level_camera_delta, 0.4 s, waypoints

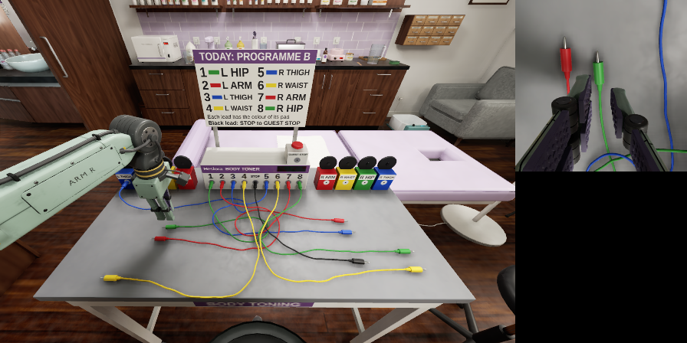R -259 432 354, -4 100 0, 1 0 100, 18. Base. Head 0 39. Camera 511, 0 63 78, 100 0 0

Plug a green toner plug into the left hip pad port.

R504558498500492498500
